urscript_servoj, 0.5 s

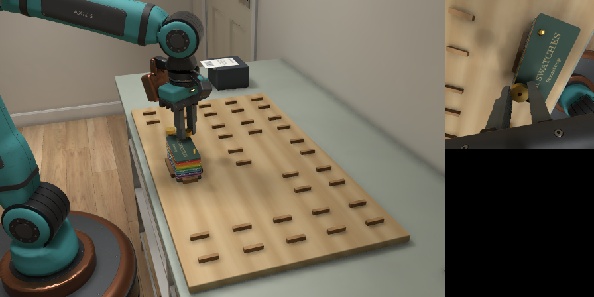R joints 0 -17 121 0 76 -144, 479 2 90, 0 1 -100, -58 -81 0, 23. Camera 665 -916 565, -10 87 -49, 99 11 0
servoj([-0.0011, -0.2882, 2.1035, 0.0066, 1.3264, -2.5207])
rq_move(202)

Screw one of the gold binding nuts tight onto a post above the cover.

servoj([-0.0011, -0.2888, 2.1041, 0.0049, 1.3243, -1.4872])
rq_move(230)
